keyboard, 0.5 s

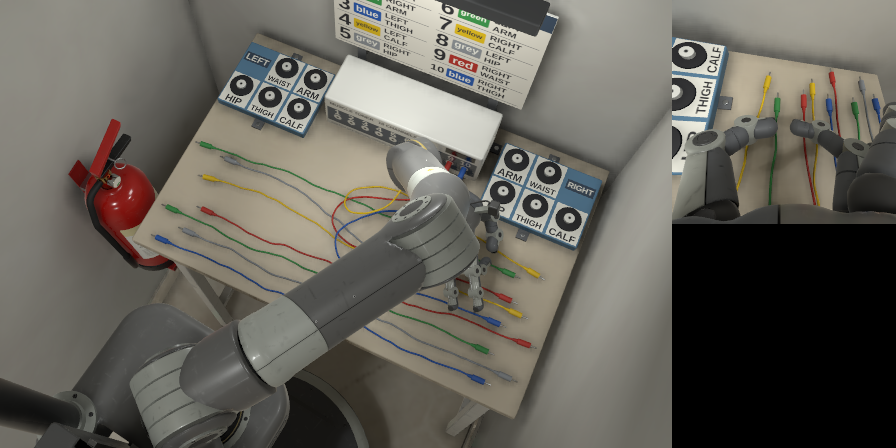R 269 1409 471, 59 70 -41, -44 -15 -88, 14, tips 0 -20 157, 30 124 157, 0 18 160, -30 125 157. Base. Camera 1470, -3 93 36, 100 3 0

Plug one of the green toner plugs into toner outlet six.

> d31 f30 s14 e1
